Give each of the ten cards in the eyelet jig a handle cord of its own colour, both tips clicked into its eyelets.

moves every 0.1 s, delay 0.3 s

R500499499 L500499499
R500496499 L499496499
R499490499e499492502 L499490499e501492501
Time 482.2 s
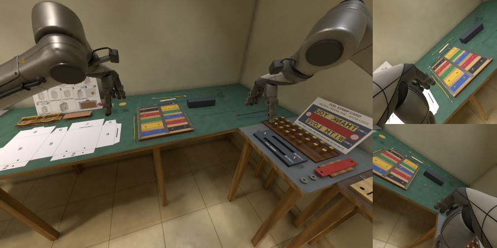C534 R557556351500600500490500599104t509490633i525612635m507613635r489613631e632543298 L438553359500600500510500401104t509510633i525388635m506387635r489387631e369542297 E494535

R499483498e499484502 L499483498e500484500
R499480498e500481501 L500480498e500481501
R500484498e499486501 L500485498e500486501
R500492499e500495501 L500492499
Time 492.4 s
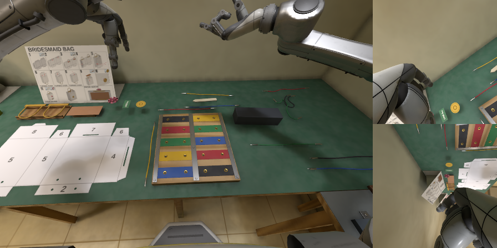C548 R524525402451460578424564485072t509490633i516609635m507547580r489543572e627542305 L447548365500600500504500400074t509510633i517388634m507453581r489457572e374537308 E498549

R486552570447536553500
R477557552451536548500e434504541
R471559534455536543500e433500535
R468557518459536538500e434499529
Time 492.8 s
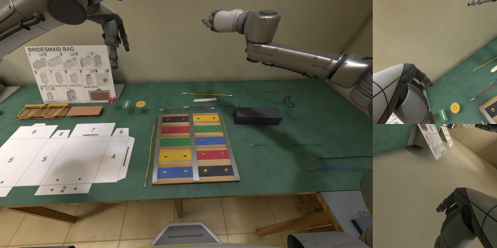C548 R530543436503516599401491505072t509490633i516609635m507547580r489543572e613545318 L447548365500600500504500400074t509510633i517388634m507453581r489457572e374537307 E498549

R466554505463535533500e435499522 Le501501501
R465548495468534527500e438499517
R467541488473532522500e442498512 Le501502501
R470533484477529517500e448498508
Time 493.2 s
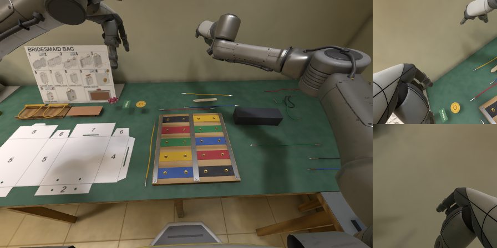C548 R520571448516578561436462566072t509490633i516610635m507547580r489543572e588545332 L447548365500600500504500400074t509510633i517388634m507453581r489457572e374537307 E498549

R473526482481525513500e454499505
R477520481484521510500e460498503 Le501502501
R482515483488517507500e467499501
R488509487491512504500e474501500
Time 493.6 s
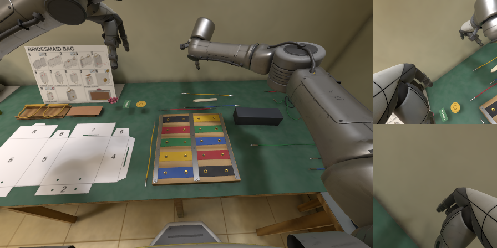C548 R505590441506598518486483598072t509490633i516610635m507547580r489543572e563544337 L447548365500600500504500400074t509510633i517388634m507453581r489457572e374537307 E498549

R494505492495507502500e481501500
R498502495498503501500
hold
hold
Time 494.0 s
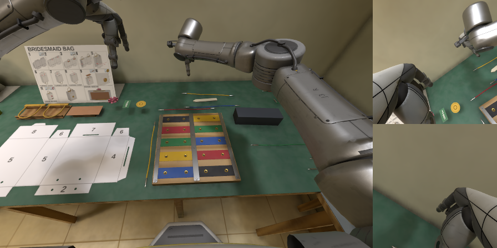C548 R499595436500600504504496600072t509490633i516610635m507547580r489543572e555543337 L447548365500600500504500400074t509510633i517388634m507453581r489457572e374536307 E498549

hold
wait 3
R502498497
hold
hold
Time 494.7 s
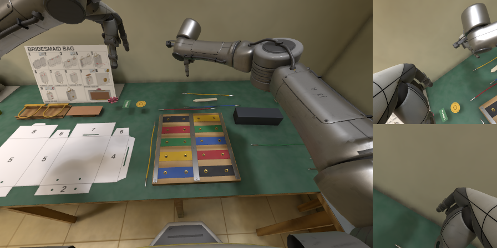C548 R498595436500600504506496600072t509490633i516610635m507547580r489543572e554542337 L447548365500600500504500400074t509510633i517388634m507453581r489457572e374536307 E498549

R502499498
hold
R502502498t501504500i500499500
R502513498t501507501i500496500
R502526498t502510501i500493500
R501539498t502510500i500494499
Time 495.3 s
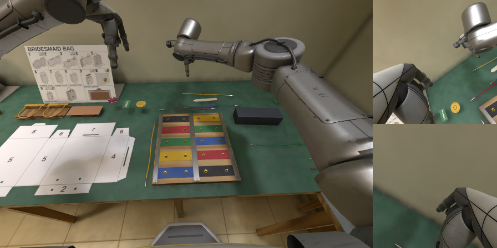C548 R498595435500600504506496600072t509490633i516610635m507547580r489543572e555542337 L447548365500600500504500400074t509510633i517388634m507453581r489457572e374536307 E498549

R501545498t502511500
R501547498t502510496i500495499
R501543498t502510493i499492496e487527498
R501536498t503510491i500490493e486522498
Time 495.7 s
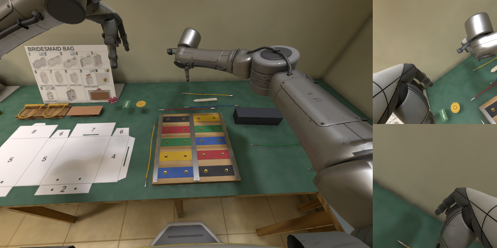C548 R499604435500600503506497600056t510501634i517600636m507547580r489543572e554548338 L447548365500600500504500400074t509510633i517388634m507453581r489457572e374536307 E498549

R501525498t502509491i500490490
R501513498t502510495i500491492
Rt501508498i500491495
Rt499499503i500498500
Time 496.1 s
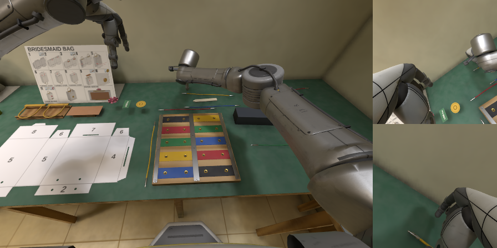C548 R499623435500600503506497600038t513514627i516590632m507547580r489543572e551559336 L447548365500600500504500400074t509510633i517388634m507453581r489457572e374536307 E498549

Rt500508500i502488496m500500497r500500497
Rt499495500i500497500m500501500r500500499
R500502498500501500500t500499498i501495500r500500501
R499508498500502500500t500500499i500497502
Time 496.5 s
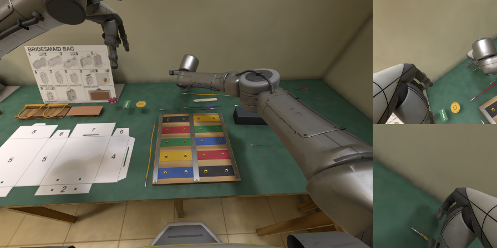C548 R499627435500600504506496600025t515522624i517580624m507547580r489543572e551561336 L447548365500600500504500400074t509510633i517388634m507453581r489457572e374536307 E498549

R498514498500502500500t501507499r500500501
R498516498500502500500t501505500i500496500
R499515498t501505500
R499513498i500497499
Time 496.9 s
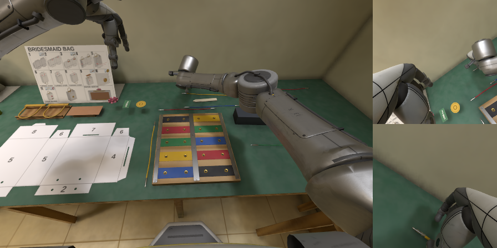C548 R498629435500600503508497600020t515523623i518572624m507547580r489543572e548563336 L447548365500600500504500400074t509510633i517388634m507453581r489457572e374536307 E498549

R501510497501501500500t500507498i501493497m500500497r500500497
R501508497t500501500i500500499m500499500r500500499
R502505498t500501500m500500501
R501503498m500500502r500500502
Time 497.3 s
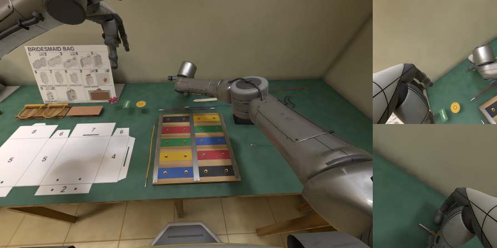C548 R497636435500600503509497600013t516529622i518569624m507547580r489543572e544568334 L447548365500600500504500400074t509510633i517388634m507453581r489457572e374536307 E498549

R501503498t500500501i500501501r500500501 L501499499
hold
Rt500503500i500497499m500500499r500500499
Rt500506499i501494498m500500496r500500497
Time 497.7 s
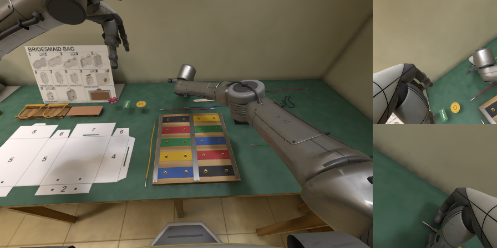C548 R497637435500600504510496599010t517532621i518569623m507547580r489543571e543569334 L447548365500600500504500400074t509510633i517388634m507453581r489457572e374536308 E498549

Rt500507499i501493498
Rt500507499i501494498m500500497r500500497
R501500497t500506499i501494498m500500497r500500497
R501499497t500506499m500500497r500500497
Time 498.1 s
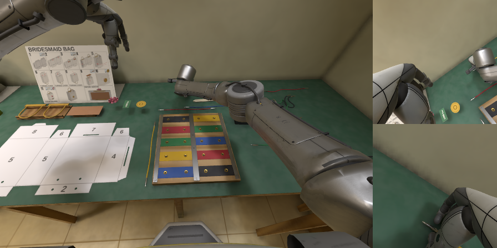C548 R497637436500600504510496599007t517534621i518567622m507547579r489543570e543569334 L447548365500600500504500400074t509510633i517388634m507453581r489457572e374536308 E498549

Rt500505500i501496500m500500497r500500497
Rt499503501i500498501m500500497r500501497
Rt499504500i500496500m500500497r500501497
Rt500506499i500495499m500500497
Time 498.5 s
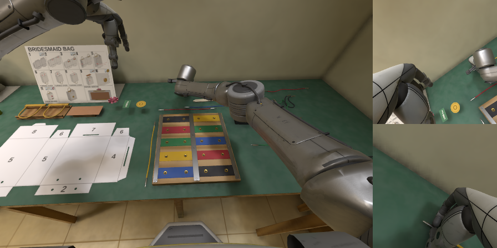C548 R497638435500600504510496599000t518541620i520560620m507547573r489543566e543569334 L447548365500600500504500400074t509510633i517388634m507453581r489457572e374536307 E498549

Rt500506498i501494498m500501498r500501498
Rt500507498i501493497m500501498
Rt500507498r500501498
Rt500507498m500501499r500501499
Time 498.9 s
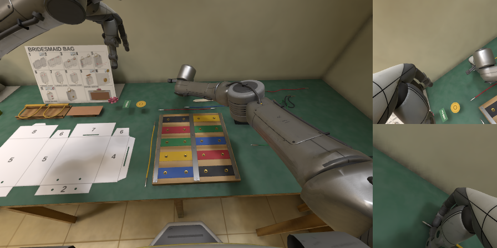C548 R497638435500600504510496599000t518542621i520559622m507547570r489544562e543569334 L447548365500600500504500400074t509510633i517388634m507453581r489457572e374536307 E498549

Rt500507498r500501499
hold
hold
hold
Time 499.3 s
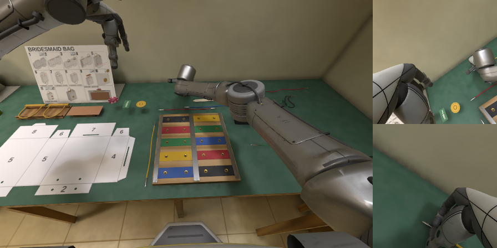C548 R497637435500600504510496599000t518542621i520559622m507549568r489546560e543569334 L447548365500600500504500400074t509510633i517388634m507453581r489457572e374536307 E498549

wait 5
R502496498t500512495i502489494
R502492498t501515494i503486492
R502489498t501516494i503485492
R501488498t501515494
R501489498t501515493
R501492497t501515493i503485491
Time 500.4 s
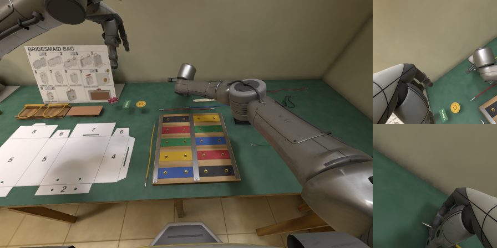C548 R497636435500600504510496599000t518543621i520558622m507549568r489546560e544568334 L447548365500600500504500400074t509510633i517388634m507453581r489457572e374536307 E498549

R501495497t501515493
Rt501515493
Rt501515493
Rt501515493
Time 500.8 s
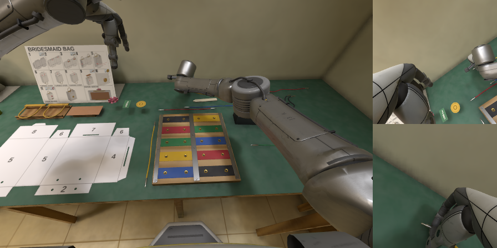C548 R497632435500600504510496599000t518543622i520558622m507549568r489546560e546566335 L447548365500600500504500400074t509510633i517388634m507453581r489457572e374536307 E498549

Rt501514493 Lt501497501i500505502
R502493498t500512495i502488493 L508504500502503502500t501494501i500509502e502500502
R502485498500499500500t500510496i502489494 L516510501504506505500t502491501i500512501e505496504
R502477498500498500500t500509496i502490494e503485503 L523516502506509508500t502490500i500511500e509500507
R502472497500496499500t500509496i502490495 L526520502508512510500t502491500i500509499
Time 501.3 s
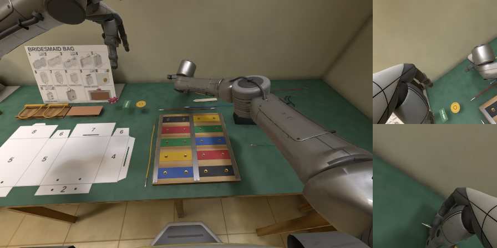C548 R497632435501600504510496599000t518543622i519558622m507549568r489546560e546566335 L447548365500600500504500400071t509509633i517390635m507453581r489457572e374536307 E498549

R502468496501494498500t500508496i502491495 L527522503509513510500t502491498i500509495
R502463495502491496500t500508496 L528522503509513510500t502491495i500510492
R502459493503488495500t500508497 L527522503508513510500t502490492i499509490
R502454492503486495500t500508497i501492496e518470502 L527522502508513510500t503490490i500509493
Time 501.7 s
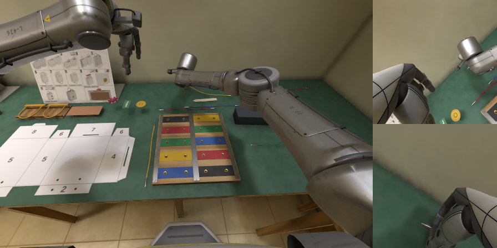C548 R497623435502600504506496600000t518543622i519558622m507549568r489546560e550560336 L456555367488599510488509401051t511496634i517405635m507453581r489457572e377536310 E498549

R503450492503484494500t500508497 L526521502509513510500t502490493i500504496
R503445492503483493500t500508497 L526521502509513511500t502492496i501504498
R503445491504483493500t500508497 L525521503508513511500t500500499i500503500
R503445491504483494500t500508497 L524520503508513510500t500502500i500503500
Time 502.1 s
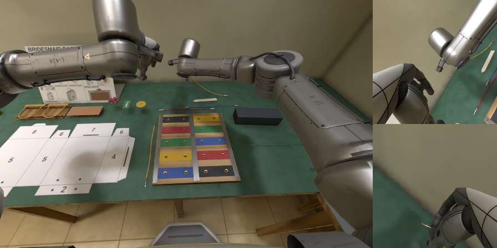C548 R498603432509599511484491598000t518542622i519558623m507549568r489546560e561546337 L467566369476593527466518408029t514481623i517419624m507453581r489457572e385544316 E498549

R503446491503483494500t500507497e511468495 L524520503509513510500t500501500e514520507
R502446490503483493500t500507497e509468494 L524521502509513510500t500497500e513521508
R503449488504483493500t500507497e511471493 L523521502508513510500t501496500
R506453485504483493500t500507497e515474492 L523520502508513510500t500499499i500503499
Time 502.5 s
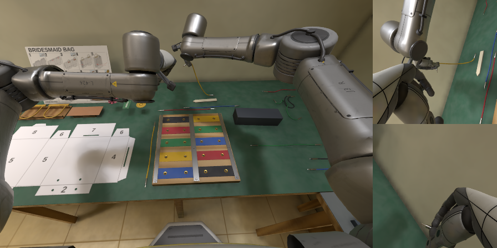C548 R499583430514597519463488592000t518542622i519558623m507549568r489546560e567536336 L476574372469586541449521417027t515481622i517422624m507453581r489457572e390547320 E498549

R508460480504483493500t500507497e518477491 L523521502509514510500t500499500i500499500
R508465477504483493500t500507497 L524521502509514510500t500499500i500499500
R509471473503483493500t500507497 L523521503508513510500
R511475470503483493500t500507497 L523522503508513510500
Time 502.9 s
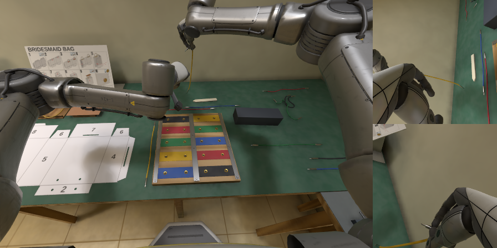C548 R501562425518594529440488579000t518542622i519558623m507549568r489546560e574522333 L486582374466575557431521431023t515478622i517424623m507453581r489457572e396553323 E498549

R513481467503483494500t500507497 L523522503508513510500
R513487465503484494500t500507497 L524522503508513510500
R513492464503485494500t500507497e528492485 L524522503509513510500
R512496465502487494500t500508497e525493485 L523523504509514510500
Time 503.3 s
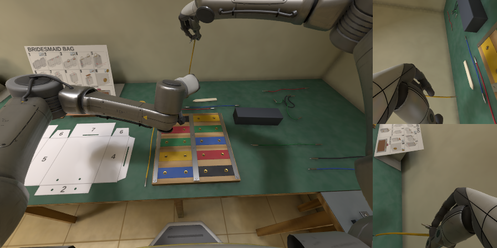C548 R505550414519590539421491561000t518542622i519558623m507549568r489546560e584514328 L495591376468562572416517448023t515477622i517422623m507453581r489457572e402558325 E498549

R511499468502489495500t500508497e522495486 L523523504508513510500
R510501472501490496500t500507497 L522522504507512510500
R509501476501491497500t500507497 L519519503506511508500e513504503
R507501479501493497500t500507497 L515515502505509506500
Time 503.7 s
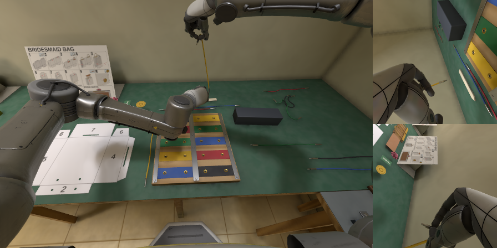C548 R510547399518585549409496541000t518542622i519558623m507549568r489546560e600510319 L507601379476546585405507469023t515477622i517422623m507453581r489457572e409563327 E498549

R505500483500494497500t500507497 L508508501503505503500
R504500487500496498500t500507497 L503503499501502501500
R502499492500498499500t500507497
R500500496t500507497 L499499499
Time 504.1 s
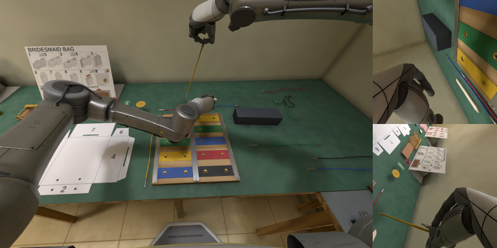C548 R513548391516584553405499531000t518542622i519558623m507549568r489546560e605509315 L513607380482538591402500480023t515477622i517422623m507453581r489457572e413565328 E498549

Rt500507497
Rt500507497
Rt500507497
Rt500507497
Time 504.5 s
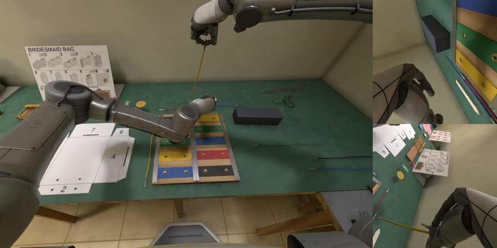C548 R514548389515583553404500528000t518542622i519558623m507549568r489546560e607509314 L514607380482537591402500481023t515477622i517422623m507453581r489457572e414565328 E498549

Rt500507497
R497499499t500507497 L499498498
Rt500507497
Rt500507497
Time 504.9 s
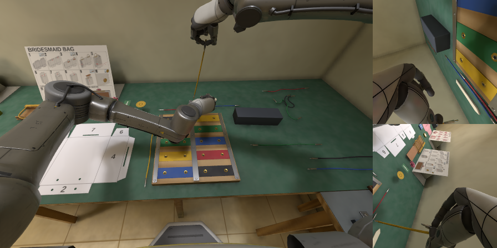C548 R514548389515584553404500528000t518542622i519558623m507549568r489546560e607509314 L514607380482537591402500481023t515477622i517422623m507453581r489457572e414565328 E498549

Rt499507497
Rt499507497
Rt499507497
Rt499507497
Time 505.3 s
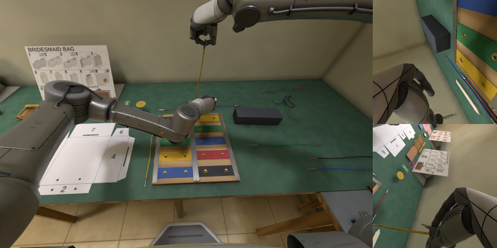C548 R514548389515584553404500528000t518542622i519558623m507549568r489546560e607509314 L514607380482537591402500481023t515477622i517422623m507453581r489457572e414565328 E498549

Rt499507497
Rt499507497
Rt499507497
Rt499507497
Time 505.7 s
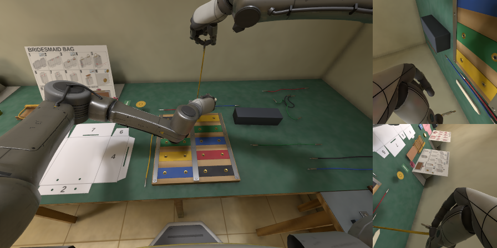C548 R514548389515584553404500528000t518542622i520558623m507549568r489546560e607509314 L514607380482537591402500481023t515477622i517422623m507453581r489457572e414565328 E498549

Rt499507497i502492495
Rt499507497
Rt499507497
Rt499508497
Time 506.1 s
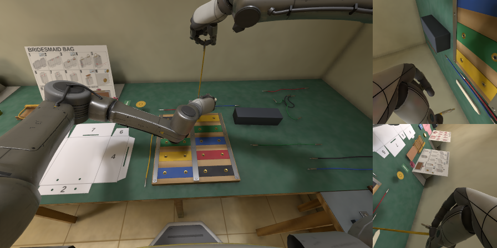C548 R514548389515584553404500528000t518542622i520558622m507549568r489546560e607509314 L514607380482537591402500481023t515477622i517422623m507453581r489457572e414565328 E498549

Rt499508497
Rt499507497e497492498
Rt499507497e495482494
Rt500508497e493475491
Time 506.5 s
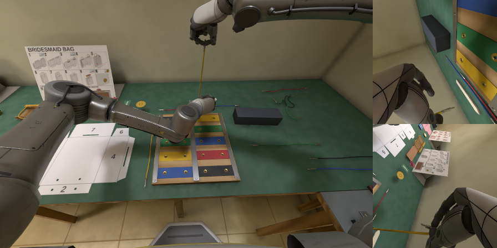C548 R514548389515584553404500528000t518542622i520558622m507549568r489546560e607509314 L514607380482537591402500481023t515477622i517422623m507453581r489457572e414565328 E498549

Rt500508498e491474491
Rt500508498e491475491
Rt500507497
Rt500507497e496494498
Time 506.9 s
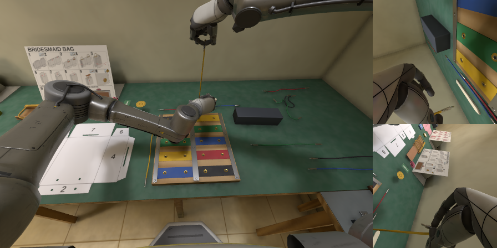C548 R514548389516583553404500528000t518542622i520558622m507549568r489546560e606502311 L514607380482537591402500481023t515477622i517422623m507453581r489457572e414565328 E498549

Rt500507497
Rt500507497
Rt500507497
Rt500507497
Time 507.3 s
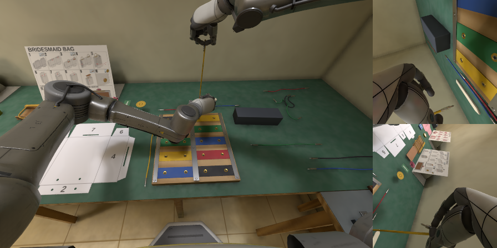C548 R514547389515584553404500528000t518542622i520558622m507549568r489546560e604495308 L514607380482537591402500481023t515477622i517422623m507453581r489457572e414565328 E498549

Rt500507497
Rt500507497
Rt500507497
Rt500507498
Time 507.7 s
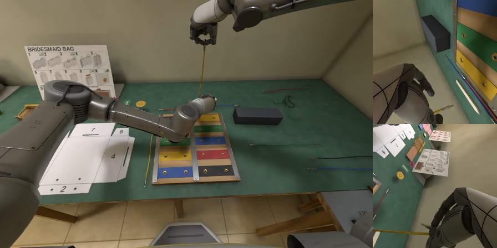C548 R514547389515584553404500528000t518542622i520558622m507549568r489546560e603495308 L514607380482537591402500481023t515477622i517422623m507453581r489457572e414565328 E498549

Rt500507498
Rt500508498
Rt500507497
Rt500507497
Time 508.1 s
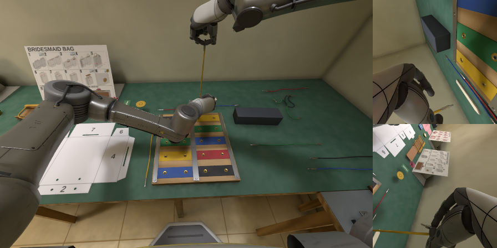C548 R514547389515584553404500528000t518542622i520558622m507549568r489546560e603495308 L514607380482537591402500481023t515477622i517422623m507453581r489457572e414565328 E498549

Rt500507497 L500499500t500499500i500501500
Rt500507497 L501502507t501495500i501505500
Rt500507497 L503505516
Rt500507497 L504507521t501495500i501505500
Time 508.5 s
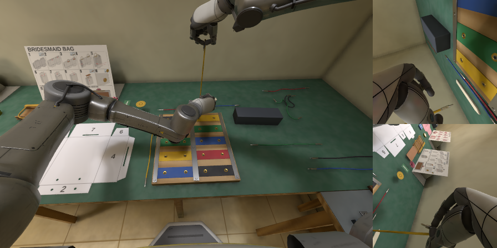C548 R514547389515584553404500528000t518542622i520558622m507549568r489546560e603495308 L514607380482537591402500481023t515477622i517422623m507453581r489457572e414565328 E498549

Rt500507497 L502505523t501495500i500505500e505500501
Rt500507497 L499502520i500505500
Rt500507498 L498500515t501495500i500505500
Rt500508498 L498500508t501495500i501505500
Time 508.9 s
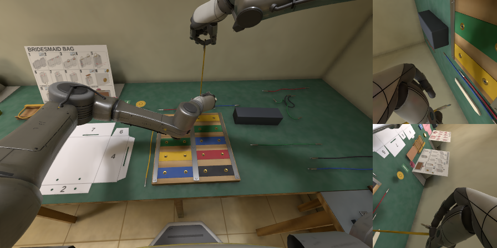C548 R514547389515584553404500528000t518542622i520558622m507549568r489546560e603495308 L515609387482537591402500481015t516471622i518428623m507453581r489457572e415566328 E498549

Rt500508497 L499499504i501505500
Lt501495500i501505500
L499499500t501496500i500505500
Lt501496500i500505500
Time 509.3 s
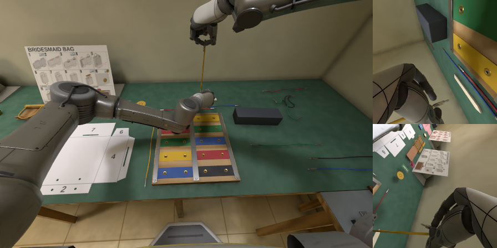C548 R514548389515584553404500528000t518542622i520558622m507549568r489546560e603495308 L515610393482537591402500481005t517464622i519435624m507453580r489457572e416566328 E498549

Lt500496500i500505500
Lt501496500i501505500
Lt501496500i501505500
Lt500499500i500501500
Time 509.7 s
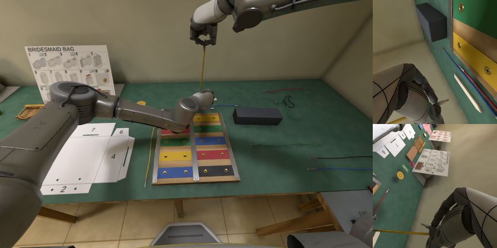C548 R514548389515584553404500528000t518542622i520558622m507549568r489546560e603495308 L515610394482537591402500481000t518460622i519440624m507453580r489457572e416566328 E498549

Lt500496498i500504497m500500498r500500498
Lt501492496i501507495m500500496r500500497
Lt501490496i502509495r500500497
Lt501490496m500500496r500500497
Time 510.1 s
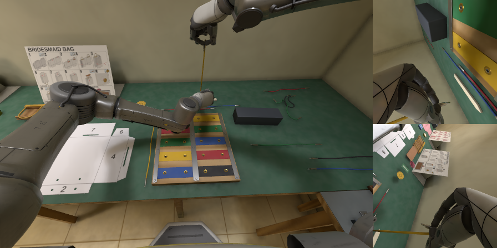C548 R514548389515584553404500528000t518542622i520558622m507549568r489546560e603495308 L515610394482537591402500481000t518458623i519442624m507453580r489457572e416566328 E498549

Lt501490496m500500497r500500497
Lt501490496m500500497r500500497
R504506499502499500500 Lt501490496m500500497r500500497
R510514501504499499500
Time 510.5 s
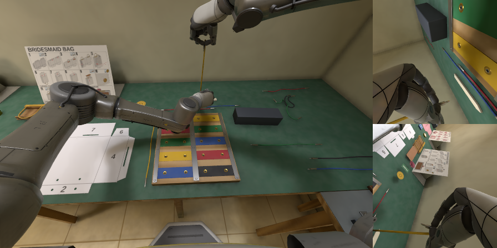C548 R514548389515584553404500528000t518542622i520558622m507549568r489546560e603495308 L515610394482537591402500481000t518458622i520443624m507453575r489457568e416566328 E498549

R519526503505499499500 Lt501490496m500500497r500499497
R524534505507499498500
R528541506509498498500 Lt501490496m500500497r500499498
R530544506510498498500
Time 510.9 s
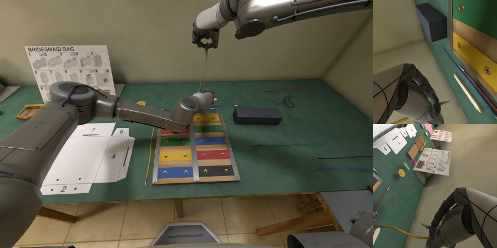C548 R517551390516581556404500527000t518542622i520558622m507549568r489546560e606497308 L515610394483537591402500481000t518458622i520443624m507453572r489457564e416566328 E498549

R532546506510498497500 L499500495499500500500t501490496m500499498r500499498
R532546506510498497500 L498501489498500500500
R532546506511498498500 L496504484497500500500
R532546507511498498500 L495506481496500499500m500499499r500498500
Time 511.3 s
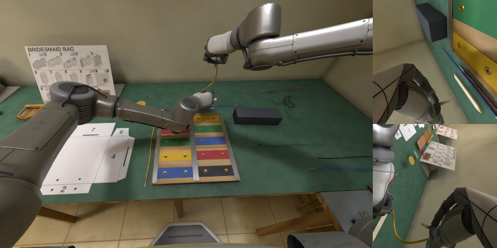C548 R529569393517573566403499525000t518542622i520558622m507549568r489546560e616511308 L515610394483538591402500481000t518458622i520443624m507453569r489455562e416566328 E498549

R531547505511498497500 L495510478495500499500
R528548501510498497500 L495514477495500499500e494506497
R522547492510498498500 L496517480496500499500e497509497
R515544484509498498500 L498517484497500499500e499511497
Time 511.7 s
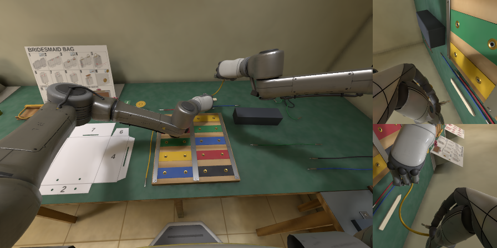C548 R542588397517562576403499523000t518542622i520558622m507549568r489546560e626532304 L513613387483542589402499482000t518458623i520443624m507451568r489454560e414567328 E498549

R507536480507498498500 L499516488
R502526481505499499500 L499513491498500500500
R499514487503500499500 L499508495
hold
